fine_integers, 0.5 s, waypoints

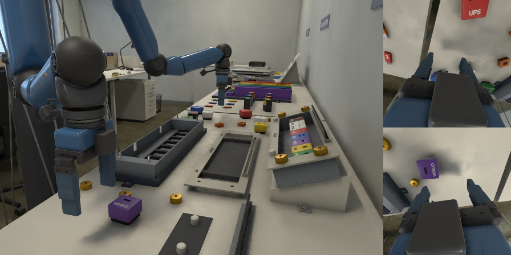R 370 -410 868, 0 0 -100, 0 -100 0, 94. L 420 522 868, 0 0 -100, 19 -98 0, 66. Base. Camera 664 -804 1118, -27 92 -27, 96 28 2
36989,-41010,86813,31410,-3,18,9400,41960,52233,86775,31276,2955,-12,6600,0,0,0

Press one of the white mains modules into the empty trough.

36997,-41003,86776,31410,-2,19,9400,40714,49596,86352,31301,2956,-52,6600,25,-26,0
